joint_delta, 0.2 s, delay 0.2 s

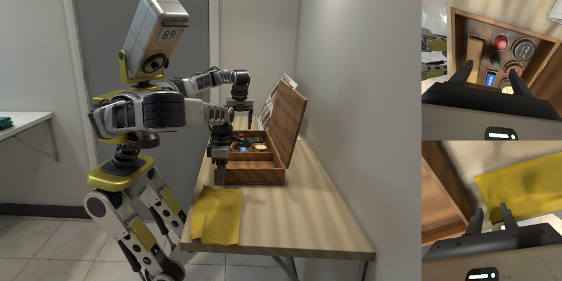R joints 108 30 -109 119 -81 76 75, 350 -88 869, 1 -4 -100, 18 -98 4, 38. L joints 107 78 -94 131 101 -97 -18, 311 291 928, 0 0 -100, 95 31 0, 80. Torso joints 321. Base. Camera 599 -903 1311, -31 89 -34, 95 33 -1

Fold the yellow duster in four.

R468475470481460474511500 B500500500
